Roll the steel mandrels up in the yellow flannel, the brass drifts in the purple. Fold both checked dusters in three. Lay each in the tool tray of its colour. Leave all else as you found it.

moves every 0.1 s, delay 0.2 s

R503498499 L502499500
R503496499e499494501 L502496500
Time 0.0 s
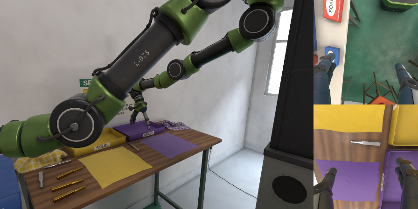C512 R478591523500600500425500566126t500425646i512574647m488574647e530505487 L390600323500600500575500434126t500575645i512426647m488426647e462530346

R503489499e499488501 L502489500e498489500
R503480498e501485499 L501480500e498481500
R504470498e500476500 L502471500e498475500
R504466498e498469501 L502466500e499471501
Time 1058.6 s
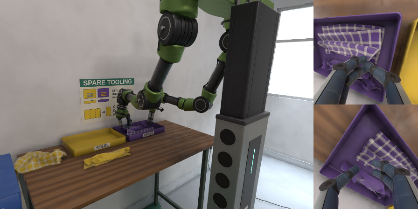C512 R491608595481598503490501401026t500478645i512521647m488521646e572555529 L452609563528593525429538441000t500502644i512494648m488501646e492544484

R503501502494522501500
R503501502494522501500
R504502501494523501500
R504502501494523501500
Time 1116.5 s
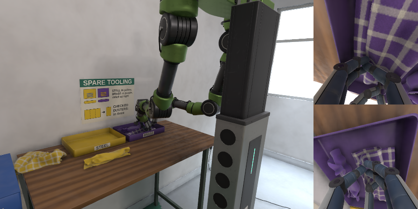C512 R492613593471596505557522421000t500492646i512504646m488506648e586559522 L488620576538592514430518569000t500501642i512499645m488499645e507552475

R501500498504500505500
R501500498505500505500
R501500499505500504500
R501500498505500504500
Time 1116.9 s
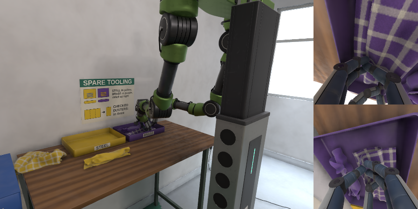C512 R492613592467594510556527422000t500492646i512504646m488506648e589560520 L488620576538592514430518569000t500501642i512499645m488499645e507552475

R501500498505500504500
R501500498505500505500
R500500499505500505500
R500500499505500505500
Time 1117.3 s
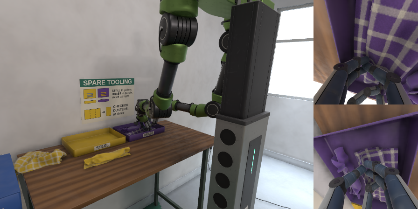C512 R492613592463592515555534424000t500492646i512504646m488505648e591560518 L488620576538592514430518569000t500501642i512499645m488499645e507552475

R501501498504500504500
R501500498504500504500
R501500498505500504500
R500500499505500505500
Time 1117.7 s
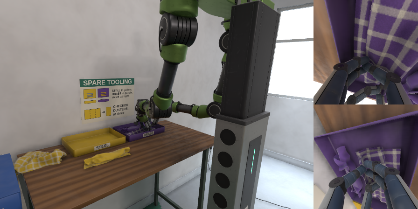C512 R492613592458589520553541426000t500492646i512504646m488505648e593561517 L488620576538592514430518569000t500501642i512499645m488499645e507552475

R500502499506500505500
R500503499506500505500
R499503499506500505500
R498504499505500505500
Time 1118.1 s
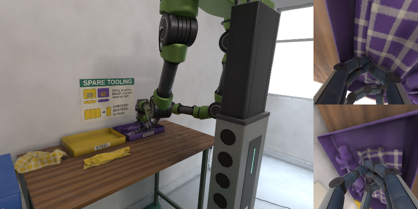C512 R492613592455586524551547428000t500492646i512504646m488505648e595561515 L488620576538592514430518569000t500501642i512499645m488499645e506552475

R498505499
R498506500502500502500
R497507501
R496508502499500499500
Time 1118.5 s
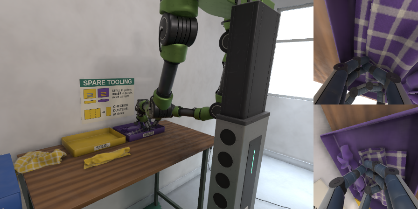C512 R491615592451582529548553430000t500492646i512504646m488505648e596561515 L488620576538592514430518569000t500501642i512499645m488499645e506552475

R496507502
R496505502498500499500
hold
hold
